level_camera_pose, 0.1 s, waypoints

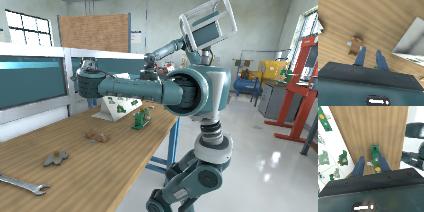R -59 220 991, -1 100 0, 96 1 -28, 39. L -335 260 761, 0 100 -2, 16 1 99, 30. Base. Camera 412, 2 31 95, 100 -6 0
R485555498499600500596501472039 L416565440500600498516501599030 B500500500

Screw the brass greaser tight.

done
